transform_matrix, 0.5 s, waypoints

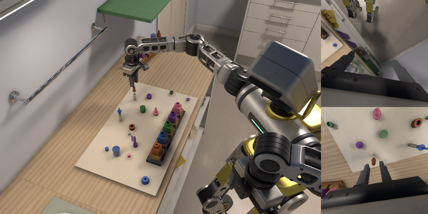R 373 -606 940, -1 1 -100, 72 69 0, 28. L 329 234 1204, 0 0 -100, 0 100 0, 110. Base. Camera 640 445 1837, -26 -66 -70, -94 35 1
right matrix: -0.693 0.721 -0.007 0.373 0.721 0.693 0.007 -0.606 0.010 0.000 -1.000 0.940; gripper: 0.028
left matrix: -1.000 0.000 0.000 0.329 0.000 1.000 -0.001 0.234 0.000 -0.001 -1.000 1.204; gripper: 0.110
base: 0.000 0.000 0.000

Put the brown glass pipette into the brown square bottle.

right matrix: -0.692 0.721 -0.006 0.374 0.721 0.692 0.000 -0.613 0.004 -0.005 -1.000 0.936
